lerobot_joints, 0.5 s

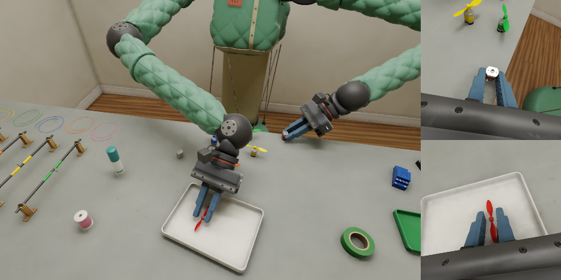R joints 79 13 -93 74 -149 73 86, 1024 62 21, 74 -17 -65, -22 -98 1, 19. L joints 77 71 -96 119 -73 32 -40, 679 250 19, 26 -72 -65, -94 -34 0, 19. Torso joints 590. Camera 1293 150 524, -71 -19 -68, -26 97 0
{"right_j1.pos": 79.2, "right_j2.pos": 12.6, "right_j3.pos": -92.6, "right_j4.pos": 73.6, "right_j5.pos": -148.9, "right_j6.pos": 73.2, "right_j7.pos": 85.7, "right_grip.pos": 17, "left_j1.pos": 76.7, "left_j2.pos": 70.8, "left_j3.pos": -95.6, "left_j4.pos": 118.7, "left_j5.pos": -73.4, "left_j6.pos": 32.0, "left_j7.pos": -39.9, "left_grip.pos": 17, "t1.pos": 590.0}

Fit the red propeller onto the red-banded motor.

{"right_j1.pos": 79.2, "right_j2.pos": 12.7, "right_j3.pos": -92.5, "right_j4.pos": 73.7, "right_j5.pos": -149.0, "right_j6.pos": 73.0, "right_j7.pos": 86.0, "right_grip.pos": 0, "left_j1.pos": 76.7, "left_j2.pos": 70.5, "left_j3.pos": -95.7, "left_j4.pos": 118.6, "left_j5.pos": -73.6, "left_j6.pos": 32.3, "left_j7.pos": -39.6, "left_grip.pos": 12, "t1.pos": 589.7}
